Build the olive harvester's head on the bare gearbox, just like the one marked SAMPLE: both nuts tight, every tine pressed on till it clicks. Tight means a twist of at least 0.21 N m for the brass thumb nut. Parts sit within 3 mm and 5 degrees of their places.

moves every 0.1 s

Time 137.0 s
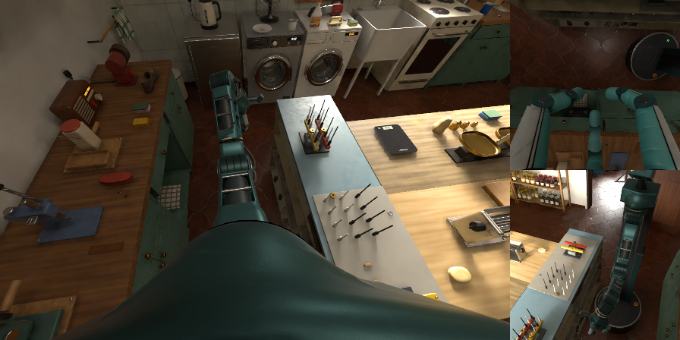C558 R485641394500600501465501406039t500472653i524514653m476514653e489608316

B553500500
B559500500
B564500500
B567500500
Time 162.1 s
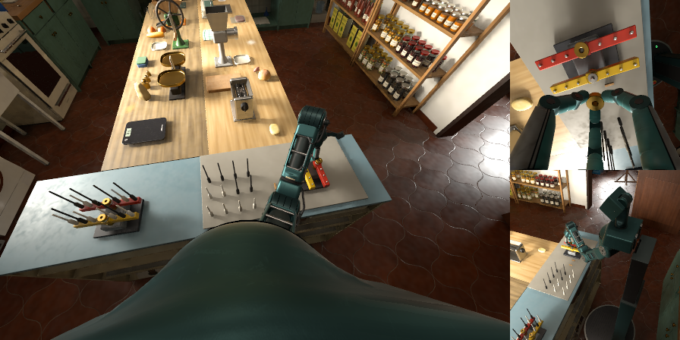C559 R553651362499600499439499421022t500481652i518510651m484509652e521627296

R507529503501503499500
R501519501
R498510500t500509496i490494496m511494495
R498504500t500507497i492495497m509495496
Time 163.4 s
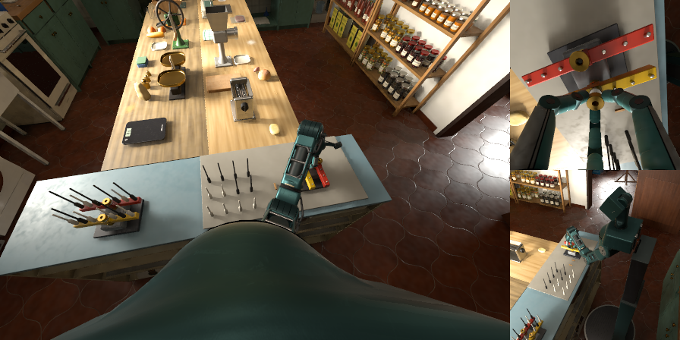C559 R555662363500600500437500423023t500481652i518510652m483510652e520630293

R500503500
R500503500
R500502500
R500501500500503500500
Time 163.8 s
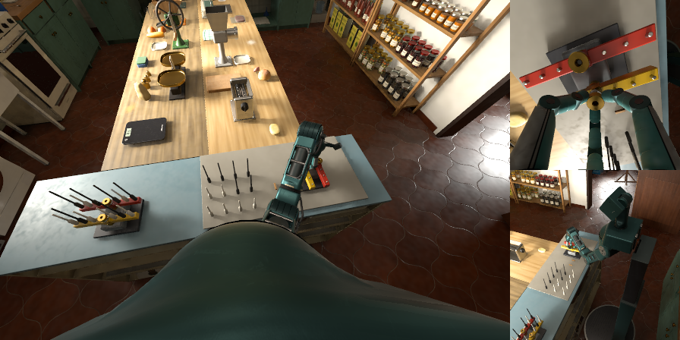C559 R555664363500600500437500423023t500481652i518510652m483510652e520631292

R500500500500507500500
R500501500500520500500
R499501501500537500500
R499500501500548500500
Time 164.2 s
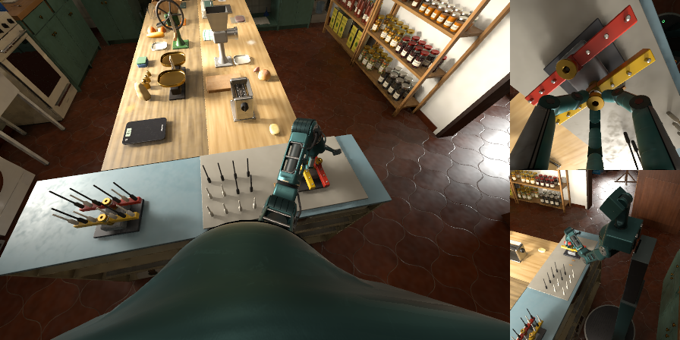C559 R555664363500600500411500454023t500481652i518510652m484510652e519629295

R499500501500552500500t500509496i491494495m510494495
R500501501499552500500t500510495i489493494m511493494
R500501501499552500500t500511495i488492494m513492493
R500500501500541500500i488492494
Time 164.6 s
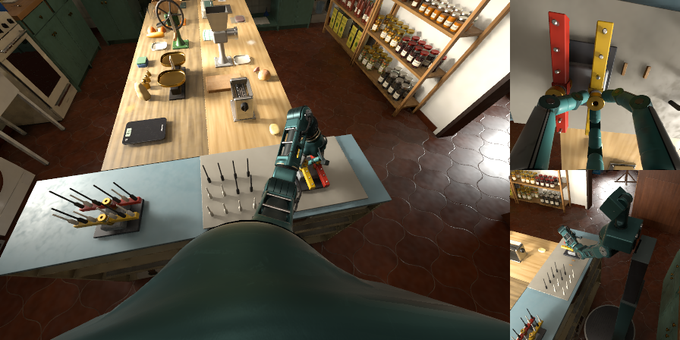C559 R555664363500600500404500527022t500481652i518510652m484509652e519621305

R500500501500520500500i488492494
Ri488492494m512492494
hold
hold
R499499501t500505498i494496497m506496497
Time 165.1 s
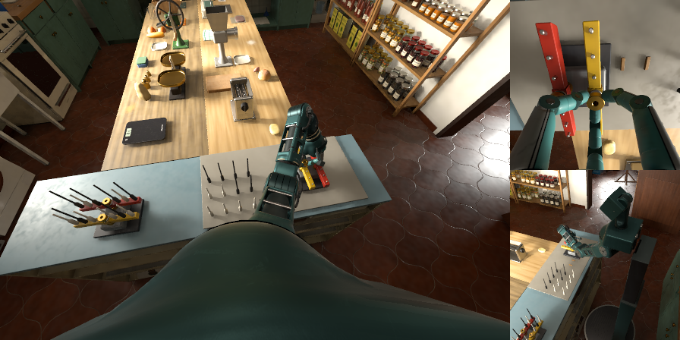C559 R555664363500600500407500536022t500481652i518510652m484509652e520618307

R499497501t500501500i499500500m501500500
R499492501t500499500i501500500m499500500
R499486501t500499500i501501500m499501500
R500484500t500498499i501501499m498501499
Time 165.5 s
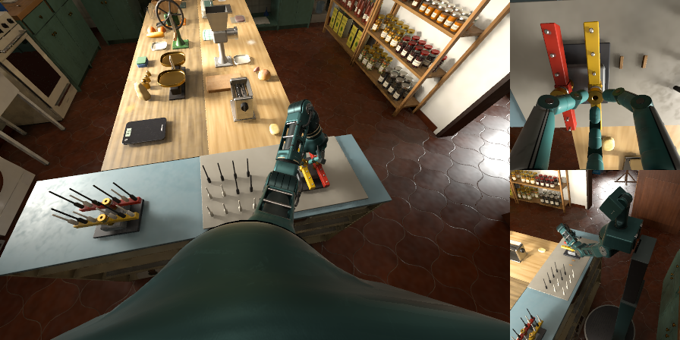C559 R555660363500600501407500536025t500479652i519511652m483510652e520617308

R500487499t500497500i503502500m495503500
R500493500t500494500i505503500m494504500
hold
R500500500t500496500
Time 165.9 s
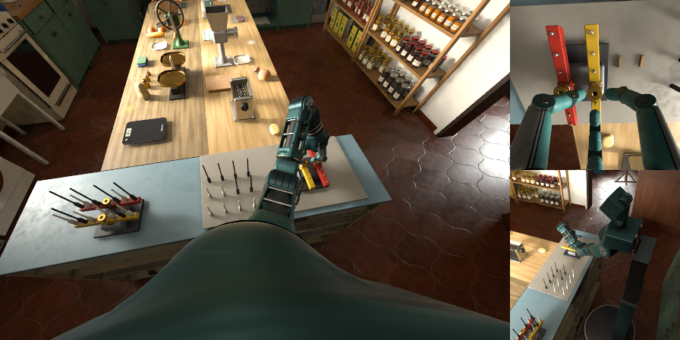C559 R555657363500600500407500536036t500473652i524514652m477513652e520616308

Rm498501500
R499500500500499500500t500503500i499499501m502499500
R497501503500490500500t500505500i497498501m504498500
R494501507500480500500
R493501508500474500500t500505500i495497500m504498500
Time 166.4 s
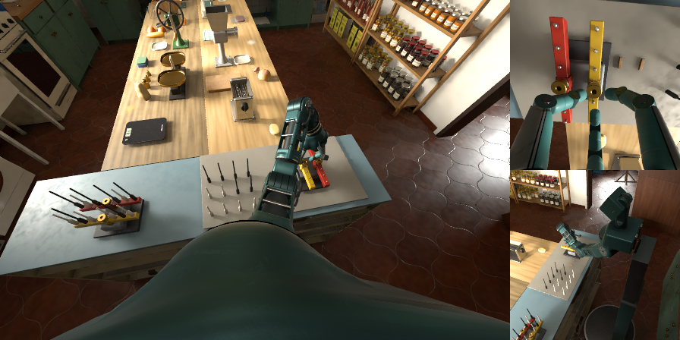C559 R554657365500600500402500522032t500477652i522513653m479512652e519618307

R493501507500472500500t500505500i495497500m504498500
R493501507500474500500t500505500i495497500m504498500
R494500507500478500500t500505500i495497500m504498500
R496502504500487500500t500505500i495497500m504498500
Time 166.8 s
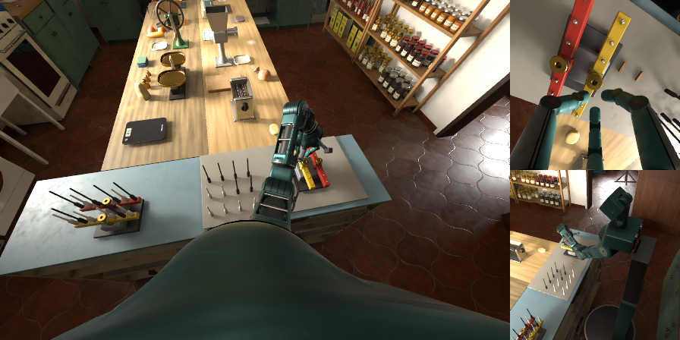C559 R551658368500600499401500484021t500482652i517510653m483510652e517621305

R499504501t500505500i495497500m504498500
R500507500t500505500i495497499m504498500
R500508500t500505500i495497499m504498500
R500508500t500505500i495497500m504498500
